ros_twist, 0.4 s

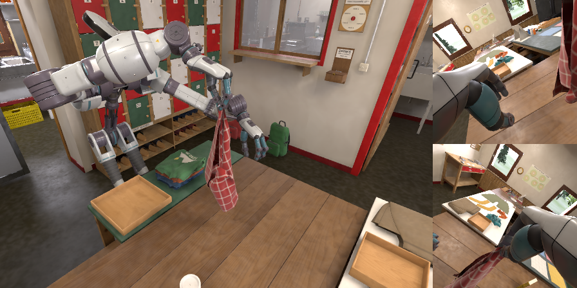R 892 -58 604, 20 3 -98, 97 13 20, 0, tips 19 51 153, 30 64 155, 6 61 153. L 898 170 293, 20 -15 -97, -97 9 -22, 44, tips 22 -26 154, 30 -90 155, 6 -90 154. Base. Camera 1380 -661 902, -56 66 -51, 76 65 2

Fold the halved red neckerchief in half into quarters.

right_twist: {linear: {x: 0.000, y: 0.000, z: 0.000}, angular: {x: 0.00, y: 0.00, z: 0.00}}
right_gripper: {position: 0.000}
right_thumb: {thumb_x: 0.000, thumb_y: 0.000, thumb_z: 0.000}
right_index: {index_x: 0.000, index_y: 0.000, index_z: 0.000}
right_middle: {middle_x: 0.000, middle_y: 0.000, middle_z: 0.000}
left_twist: {linear: {x: -0.044, y: 0.008, z: -0.017}, angular: {x: -0.49, y: -0.01, z: 0.34}}
left_gripper: {position: 0.044}
left_thumb: {thumb_x: 0.000, thumb_y: 0.000, thumb_z: 0.000}
left_index: {index_x: 0.000, index_y: 0.000, index_z: 0.000}
left_middle: {middle_x: 0.000, middle_y: 0.000, middle_z: 0.000}
cmd_vel: {linear: {x: 0.000, y: 0.000}, angular: {z: 0.000}}
